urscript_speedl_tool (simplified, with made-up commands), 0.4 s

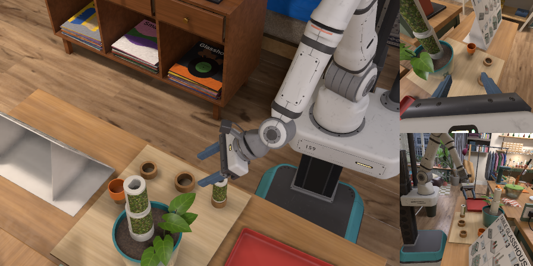R 17 928 704, -73 68 3, -2 -7 100, 70. Camera 1135, 1 75 66, 100 -1 0

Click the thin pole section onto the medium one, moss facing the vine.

speedl(in_tool([-0.086, -0.006, -0.025, -0.50, 0.16, 0.51]), a=5)
rq_move(93)
